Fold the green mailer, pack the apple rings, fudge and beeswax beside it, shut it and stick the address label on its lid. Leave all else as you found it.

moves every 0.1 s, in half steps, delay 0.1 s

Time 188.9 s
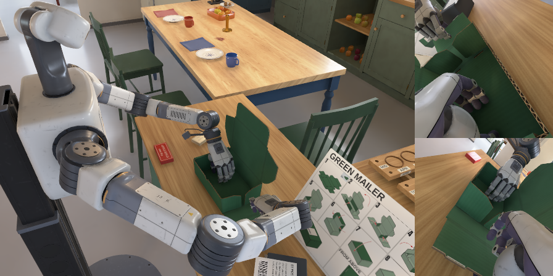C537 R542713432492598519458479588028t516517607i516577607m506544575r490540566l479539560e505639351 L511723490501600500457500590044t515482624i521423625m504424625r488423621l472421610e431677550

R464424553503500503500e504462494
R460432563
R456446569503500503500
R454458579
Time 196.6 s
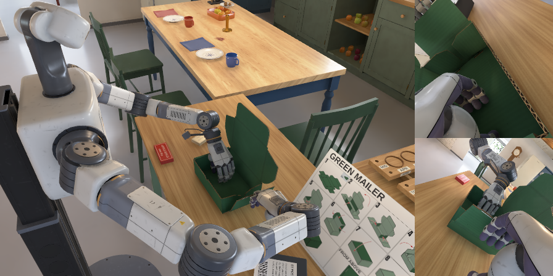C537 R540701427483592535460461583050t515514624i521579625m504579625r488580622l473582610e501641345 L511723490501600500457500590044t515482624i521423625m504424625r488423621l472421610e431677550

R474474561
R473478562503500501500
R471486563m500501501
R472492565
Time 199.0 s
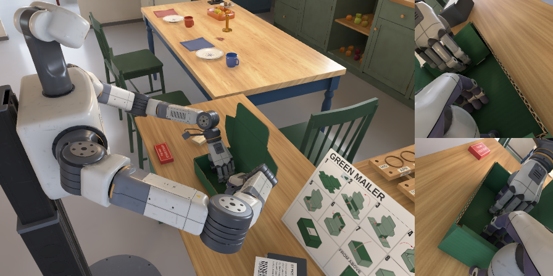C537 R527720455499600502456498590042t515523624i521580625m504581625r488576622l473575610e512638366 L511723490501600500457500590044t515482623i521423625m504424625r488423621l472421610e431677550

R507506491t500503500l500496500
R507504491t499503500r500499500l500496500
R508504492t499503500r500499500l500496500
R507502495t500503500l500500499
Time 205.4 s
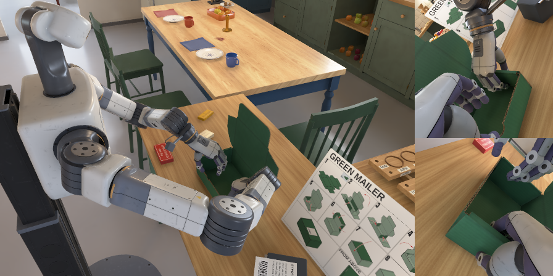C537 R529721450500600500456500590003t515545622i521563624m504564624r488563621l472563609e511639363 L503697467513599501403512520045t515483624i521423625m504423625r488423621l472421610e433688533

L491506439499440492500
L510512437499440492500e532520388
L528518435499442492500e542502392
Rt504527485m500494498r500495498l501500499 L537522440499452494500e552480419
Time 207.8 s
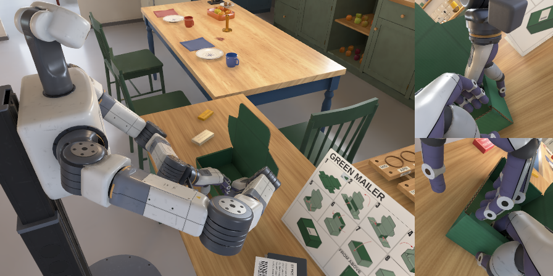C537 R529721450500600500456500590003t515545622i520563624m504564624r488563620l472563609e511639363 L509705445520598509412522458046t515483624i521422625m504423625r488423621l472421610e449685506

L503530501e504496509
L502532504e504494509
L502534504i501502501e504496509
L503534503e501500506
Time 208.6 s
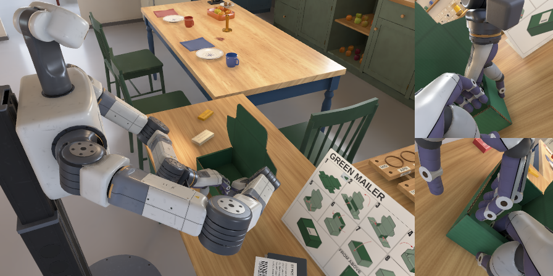C537 R529721450500600500457500590004t514545622i520563624m504564624r488563620l472563609e511639363 L509706445524597509413525457046t515483624i520422625m504423625r488423621l472421610e451683508

L504534505
hold
hold
Rt503523488i500484494m501495498r500495498 L503512507t500503500i502501501m500497500r500497500l500497500e509488507
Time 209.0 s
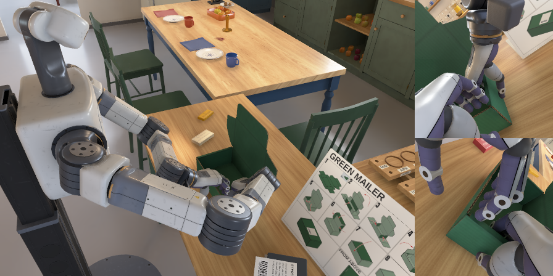C537 R529721450500600500457500590004t514545622i520563624m504564624r488563620l472563609e511639363 L509706445524597509413525457046t515483624i521422626m504423625r488423621l472421610e451683508

Rt501511495i500492498m500498499r500498499l500499500 L504490509499504513500t500514500i502487501m500485500r500485500l500487498e526468519
Rt500499500i500501500m500501500r500501500l500501500 L501470523499516513500t500517500i502481500m500483500r500483500l500485497e527458547
Rt500497500i499503500m500503500r500503500l500503500 L493456540497530512500i500482499e511462576
Rt500496500i500504500m500504500r500504500l500504500 L483460562495546513500i499494498e488466612
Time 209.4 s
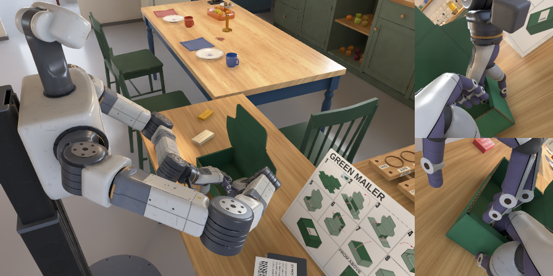C537 R529721450500600500456500590006t515544622i521565625m504565624r488564620l472563609e511639363 L509702448518598508409520464074t515497624i523408627m504408625r488408622l472407607e455676517

R501502502t500479501i500513500m500513500r500511501l500512500 L478470575496560515500i498500499
Rt500476502i500516501m500513501r500513501l500513500 L477478582499566513500
Ri500510501m500507501r500508501l500511500 L476484585500570511500i499501500
Rt500490501i501500500 L477492582501570508500
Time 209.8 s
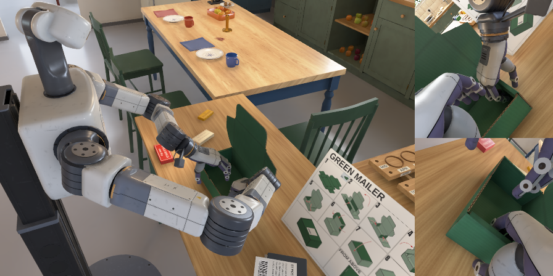C537 R529722451500600500457500590040t515523624i520579625m504578625r488576621l472576609e511639363 L504696463511599501401511504081t515501624i521405625m504406625r488405621l472405607e446668545

L477496582503568507500
Ri500497500 L477500582503568507500e427430597
R500498500 L479500581502570505500
R500476500 L480500583502568505500
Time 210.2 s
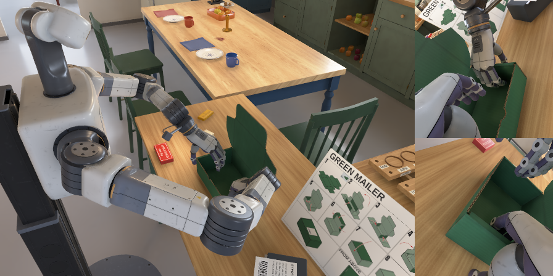C537 R529721451500600500457500590045t515517624i521577625m504577625r488577621l472579609e511639363 L499695480506600499414505551080t515501624i521406625m504406625r488405621l472405607e431655565

R500452500e502468490 L480502583502568505500
R500438500 L479500581502568505500
R500436500 L475502578502570505500
R500434500 L465504570502570505500
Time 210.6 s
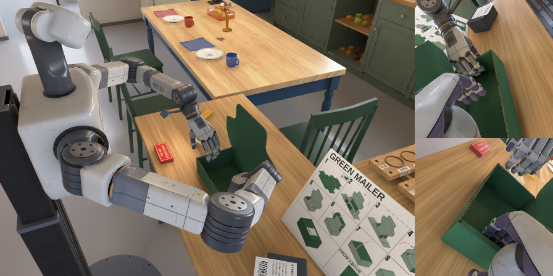C537 R529712451500600500457500590045t515517624i521577626m504577625r488577621l472579609e511633361 L495695496502600500448501585080t515501624i521406625m504406625r488405621l472405607e422646573

R502434495503504501500 L456508563502570504500
R502440475507518501500e482468453 L445510554501570502500
R506448454514534503500 L437514550501570502500
R508452442519544503500 L432514545501570502500
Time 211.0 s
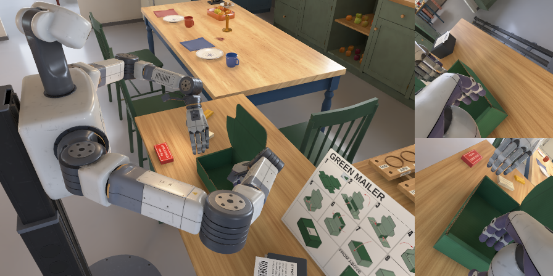C537 R529699448500600504464497593045t515517624i521577626m504577625r488577621l472579609e507627351 L485697509501600500494500600080t515501624i521406625m504406625r488405621l472405607e417646575

R510458437520548502500 L432514545501570502500e485494505
R511458434521550504500 L430514546501572502500e489486505
R508460438519548505500 L429516546501572502500e490482507
R506464445517544504500 L429518546503572501500
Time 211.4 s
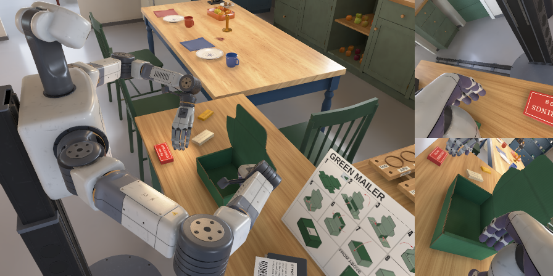C537 R531690435502598518498482598045t515517624i521577626m504577625r488577621l472579609e493624333 L472699519501600500542500591080t515501624i521406625m504406625r488405621l472405607e413643577

R505470456514536503500 L434520544503570501500
R503484472509522500500 L438530538501570502500
L446542530502568504500
L457546521503560501500
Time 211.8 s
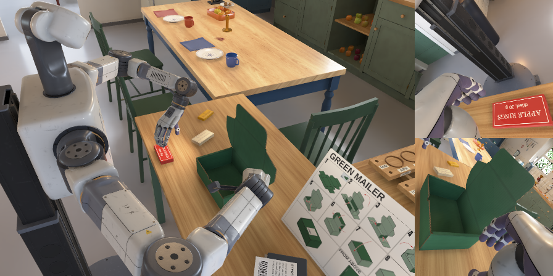C537 R532684428505596526519474595045t515517624i521577626m504577625r488577621l472579609e485624325 L458704527501600499580500560080t515501624i521406625m504406625r488405621l472405607e411644577

L469540514503548501500
L481524506501528502500
hold
hold
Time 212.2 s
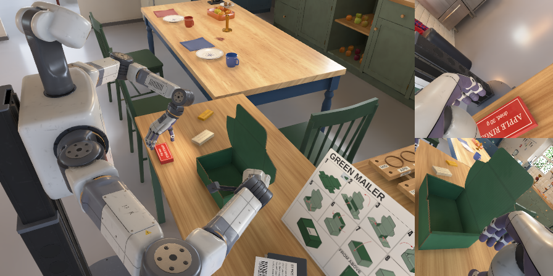C537 R532685428505597525519474595045t515517624i521577626m504577625r488577621l472579609e485624326 L453711529500600500594500535080t515501624i521406625m504406625r488405621l472405607e412646577

hold
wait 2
R499498498
R497498499
hold
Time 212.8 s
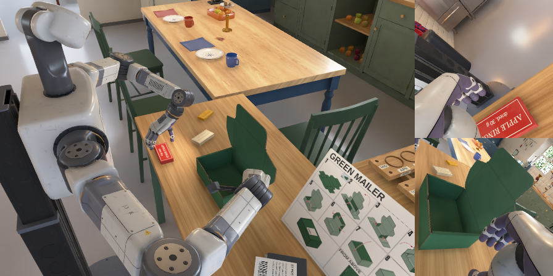C537 R532684428505597525519474595045t515517624i521577626m504577625r488577621l472579609e485624325 L453710529500600500594500535080t515501624i521406625m504406625r488405621l472405607e412646577

hold
hold
L504530498
L508558499502498499500e514516492
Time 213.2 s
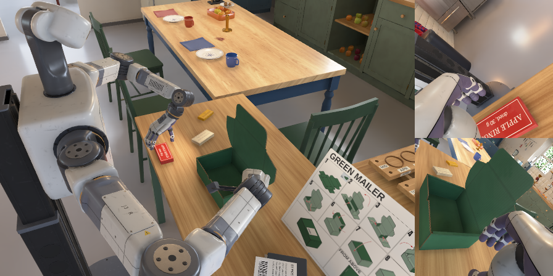C537 R532684428505597525519474595045t515517624i521577626m504577625r488577621l472579609e485624325 L453712529500600500594500535080t515501624i521406625m504406625r488405621l472405607e412647576

L506566499
L503552501
L500532500
hold
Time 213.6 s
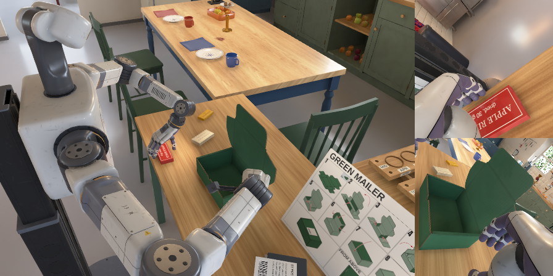C537 R532684428505597525519474595045t515517624i521577626m504577625r488577621l472579609e485624325 L454723529500600501593500536080t515501624i521406625m504406625r488405621l472405607e414650575

hold
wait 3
L500498500
hold
hold
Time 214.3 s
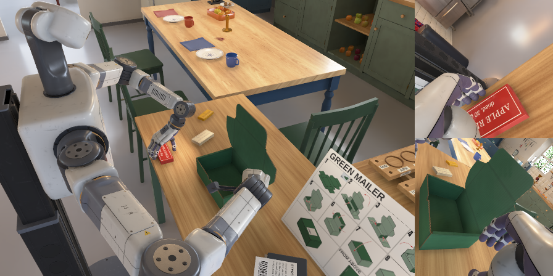C537 R532684428505597525519474595045t515517624i521577626m504577625r488577621l472579609e485624325 L454723529500600501593499536080t515501624i521406625m504406625r488405621l472405607e414650575

hold
Lt500494500i500505500m500505500r500506500l500512503
hold
Lt500494500i500505500m500505500r500506500l500510502
Lt500494500i500505500m500505500r500505500l500505500
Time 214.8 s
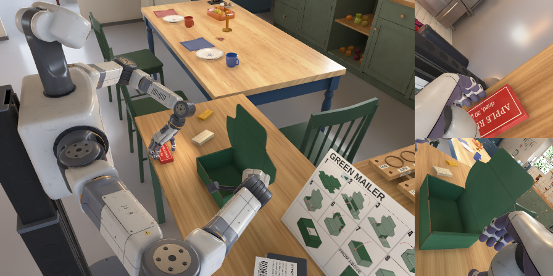C537 R532684428505597525519474595045t515517624i521577626m504577625r488577621l472579609e485624325 L454723529500600501593499536070t515495624i521411625m504410625r488411621l472417610e414650575

Lt500494500i500505500m500505500r500505500l500504500
Lt500495500i500505500m500505500r500505500l500504500
Lt500495500i500505500m500505500r500505500l500504500
Lt500495500i500505500m500505500r500505500l500504500
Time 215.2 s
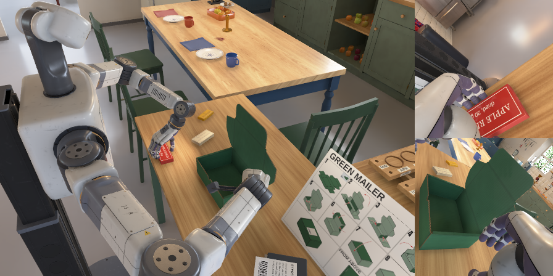C537 R532684428505597525519474595045t515517624i521577626m504577625r488577621l472579609e485624325 L454723529500600501593499536057t515489624i521417625m504416625r488417621l472422609e414650575

Lt500495500i500505500m500505500r500505500l500504500
Lt500501500i500505500m500505500r500505500l500504500
Lt500498500i500501500m501500500r499500500l500498500
Lt500492500i500502500r500501500
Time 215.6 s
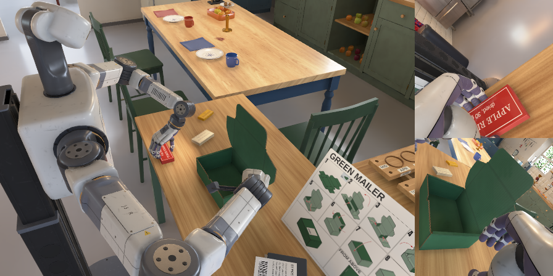C537 R532684428505597525519474595045t515517624i521577626m504577625r488577621l472579609e485624325 L454723529500600501593499536054t515490624i521421626m504421625r487421622l472426609e414650575

Lt500485499i500503500m500500499
Lt500485498i500505499m500503499
Lt500486498i500508499m500505499l500501500
Lm500505500
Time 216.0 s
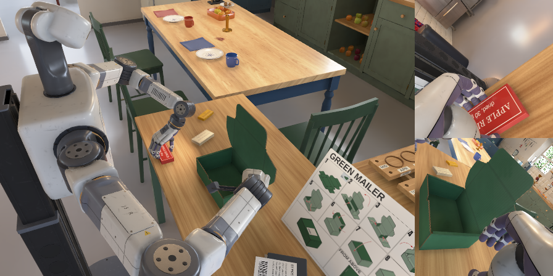C537 R532684428505597525519474595045t515517624i521577626m504577625r488577621l472579609e485624325 L454723529500600501593499536051t516486624i521420625m504420625r487420622l472423609e414650575

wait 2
L499470498
L504440498500498500500
L517424495500484500500
L534430492500466500500
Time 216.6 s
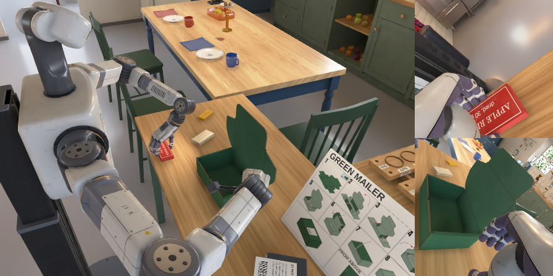C537 R532684428505597525519474595045t515517624i521577626m504577625r488577621l472579609e485624325 L455715529501600501593499537051t516486624i521420625m504420625r487420622l472424609e413647576

L548450490500452500500
L558470488498444501500
L561480484498438501500
L563482484500438500500e508496499
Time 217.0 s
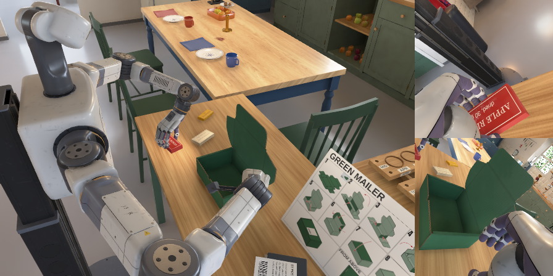C537 R532684428505597525519474595045t515517624i521577626m504577625r488577621l472579609e485624325 L465706526500600500574500567051t516486624i521420625m504420625r487420622l472424609e415646576

L561482484500438500500e506494499
L562482486499438498500e506494499
L562482486501440497500e504496500
L562482486502440499500t499487498e504496500
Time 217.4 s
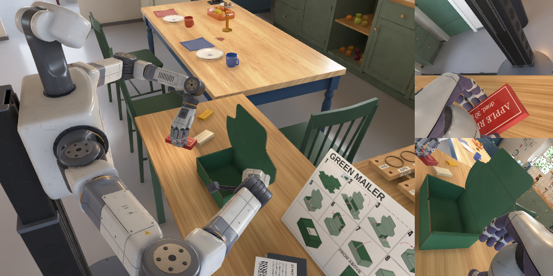C537 R532684428505597525519474595045t515517624i521577626m504577625r488577621l472579609e485624325 L477702523500600500538500592051t516486624i521420625m504420625r487420622l472424609e417644575

L561482484500440500500e506494499
L561480484499438498500
L561480484499438498500
L560482483499442498500
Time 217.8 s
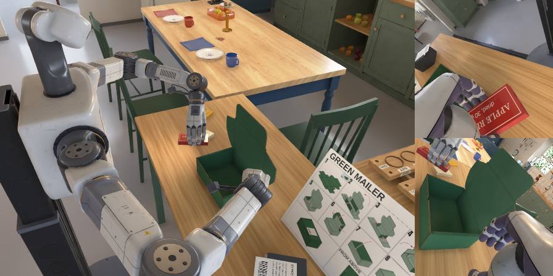C537 R532684428505597525519474595045t515517624i521577626m504577625r488577621l472579609e485624325 L490698520500600501495499600051t515486624i521420625m504420625r487420622l472424609e418643575

L565484463500448500500
L567486438500456500500
L563492414502474499500
L556498399e580504459
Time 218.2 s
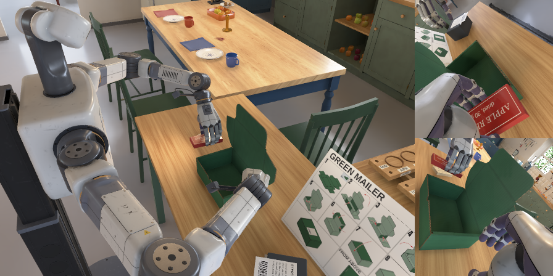C537 R532684428505597525519474595045t515517624i521577626m504577625r488577621l472579609e485624325 L503695511499600500461500592051t515486624i521420625m504420625r487420622l472424609e427644571

L552500394e582500453
L551500393
L550500395
L550504395
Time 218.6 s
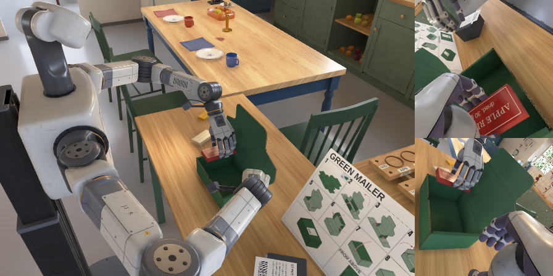C537 R532684428505597525519474595045t515517624i521577626m504577625r488577621l472579609e485624325 L514695489499600501460499592051t515486624i521420625m504420625r487420622l472424609e445645560

L545522404
L537544420e548518440
L521572454
L508586483
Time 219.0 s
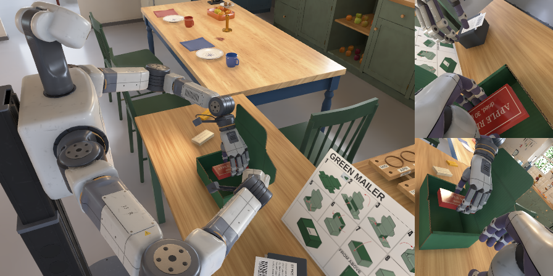C537 R532684428505597525519474595045t515517624i521577626m504577625r488577621l472579609e485624325 L523701471499600501460499592051t515486624i521420625m504420625r487420622l472424609e455649547

L500590500
L499578503
L498560501
L498544501
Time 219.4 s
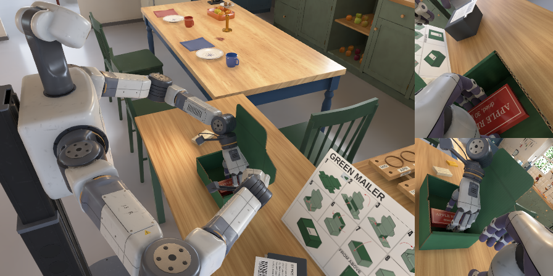C537 R532684428505597525519474595045t515517624i521577626m504577625r488577621l472579609e485624325 L523718470499600501460499592051t515486624i521420625m504420625r487420622l472424609e454658544

L501522502
hold
hold
hold
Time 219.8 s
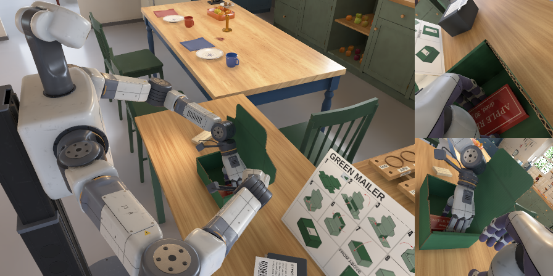C537 R532684428505597525519474595045t515517624i521577626m504577625r488577621l472579609e485624325 L523722470500600501460499592051t515486624i521420625m504420625r487420622l472424609e453659543

Lt500490499i500506499m500503499
Lt500497500i500502500m500501500r500501500
Lt500501500i500499500m500499500r500499500l500499500
Lt500503500i500497500m500497500r500496500l500496500
Lt500505500i500495500m500495500r500494500l500494500
Lt500507500i500492500m500493500r500493500l500488500
Lt500505500i500495500m500495500r500496500
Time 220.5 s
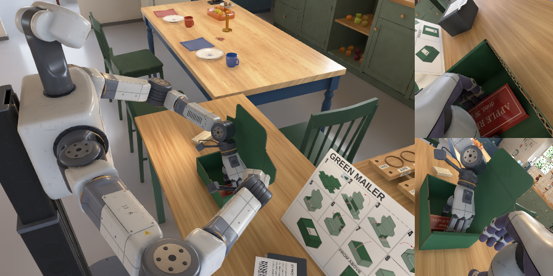C537 R532684428505597525519474595045t515517624i521577626m504577625r488577621l472579609e485624325 L523722470500600501460499592062t515492624i521414625m504415625r487414622l472416610e453659543

L499500498i500498500m500498500
hold
hold
L500500500
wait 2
L500468500t500504500i500496500m500496500r500495500l500494498e504480509
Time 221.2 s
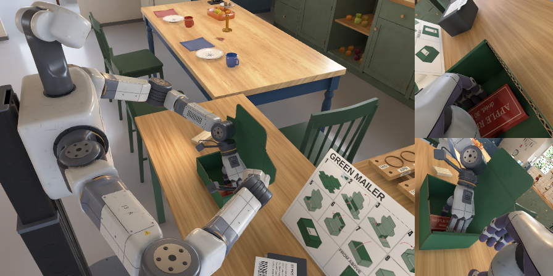C537 R532684428505597525519474595045t515517624i521577626m504577625r488577621l472579609e485624325 L523722470500600501460499592067t515494624i521412625m504412625r487412622l473412610e453659543

L500436500e507464516
L501410502e509454520
L497410503e503454523
L489412520
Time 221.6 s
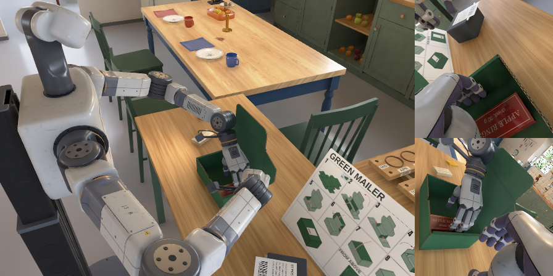C537 R532684428505597525519474595045t515517624i521577626m504577625r488577621l472579609e485624325 L523707470500600501460499592074t515498624i521409625m504409625r487408622l473406607e455651547

L478426545
L464454572
L457480591
L452496600
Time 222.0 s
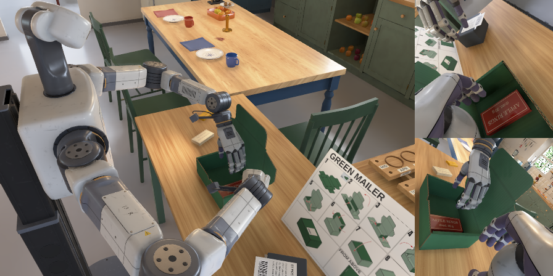C537 R532684428505597526519474595045t515517624i521577626m504577625r488577621l472579609e485624325 L517696484500600501460499592074t515498624i521408625m504409625r487408622l473406607e446646558

L451498598e424490561
L451498598e426488554
L451496598e421488550
L454500599498498501500e421490543
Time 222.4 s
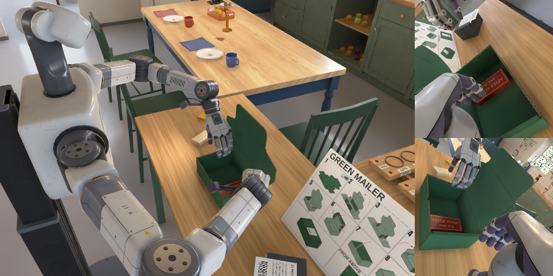C537 R532684428505597526519474595045t515517624i521577626m504577625r488577621l472579609e485624325 L506696504500600501460499592074t515498624i521408625m504409625r487408622l473406607e430644570

L456504600498494501500
L463516601501486502500
L472526602501478502500
L479536603501470502500
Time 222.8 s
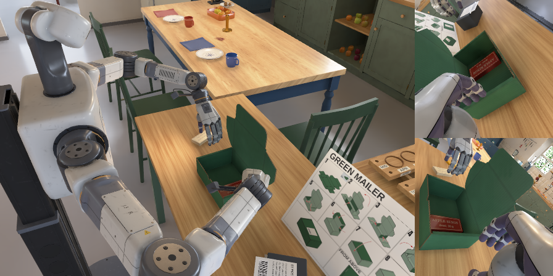C537 R532684428505597526519474595045t515517624i521577626m504577625r488577621l472579609e485624325 L499699525500600500452500588074t515498624i521408625m504409625r487408622l473406607e415643577

L484540603500468500500
L485542600500468500500e448494512
L486540598500468500500
L487534586502470499500
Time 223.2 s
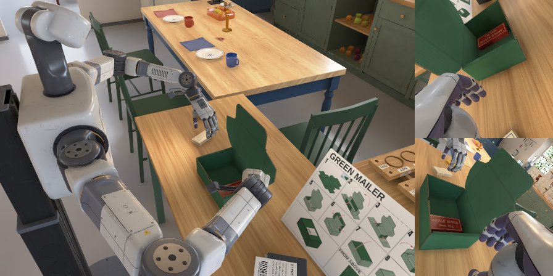C537 R532684428505597525519474595045t515517624i521577626m504577625r488577621l472579609e485624325 L496707545499600499433500575074t515498624i521408625m504409625r487408622l473406607e403642579

L489526566502478499500
L495514535502488499500
L498506512
hold
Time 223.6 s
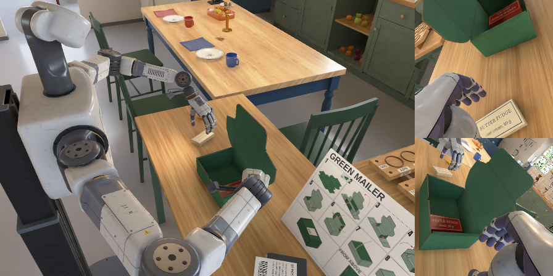C537 R532684428505597525519474595045t515517624i521577626m504577625r488577621l472579609e485624325 L494710554500600500426500567074t515498624i521408625m504409625r487408622l473406607e400643579

hold
hold
L503530501
L506558499500498500500
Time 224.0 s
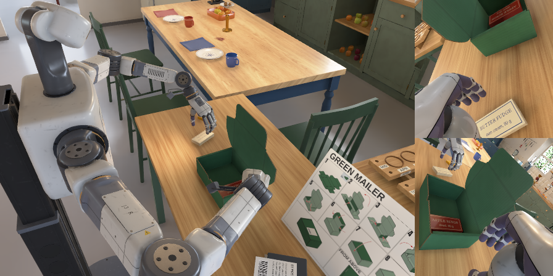C537 R532684428505597525519474595045t515517624i521577626m504577625r488577621l472579609e485624325 L495712554500600500426500567074t515498624i521408625m504409625r487408622l473406607e400643579

L504568498
L502554499
L500530500
L500510500
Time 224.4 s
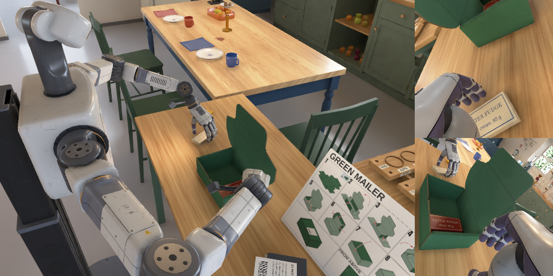C537 R532684428505597525519474595045t515517624i521577626m504577625r488577621l472579609e485624325 L495723554500600500425500566074t515498624i521408625m504409625r487408622l473406607e402648578

hold
hold
Lt500494500i500505500m500505500r500505500l500504502
hold
Lt500494500i500505500m500505500r500505500l500504501
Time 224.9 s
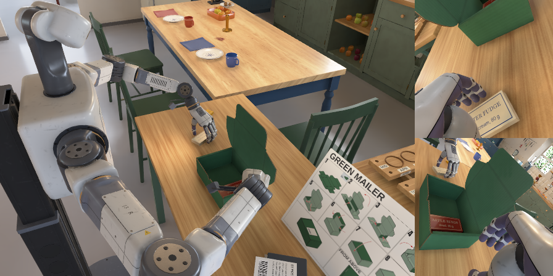C537 R532684428505597525519474595045t515517624i521577626m504577625r488577621l472579609e485624325 L495723554500600500425500566067t515494624i521412625m504412625r487411622l473409609e402648578

Lt500495500i500505500m500505500r500505500l500506501
Lt500495500i500505500m500505500r500505500l500506500
Lt500495500i500505500m500505500r500505500l500505500
Lt500496500i500505500m500505500r500505500l500504500
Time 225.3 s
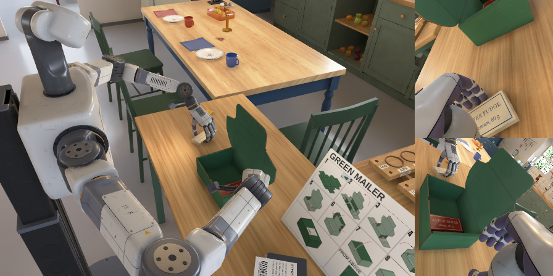C537 R532684428505597525519474595045t515517624i521577626m504577625r488577621l472579609e485624325 L495723554500600500425500566055t515488624i521418625m504418625r487417622l473416609e402648578

Lt500496500i500505500m500505500r500505500l500505500
Lt500496500i500505500m500505500r500505500l500505500
Lt500496500i500505500m500505500r500505500l500504500
Lt500501500i501500500m500501500r500506500l500505500
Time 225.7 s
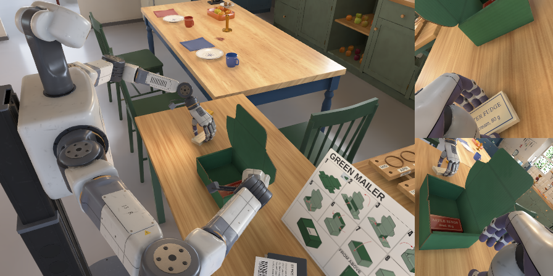C537 R532684428505597525519474595045t515517624i521577626m504577625r488577621l472579609e485624325 L495723554500600500425500566048t515486624i521423625m504423626r487423622l473422609e402648578

Lt500495500i500501500
Lt500489498i500504499m500501499r500501500
Lt500486498i500506499m500503499r500503499
Li500506499
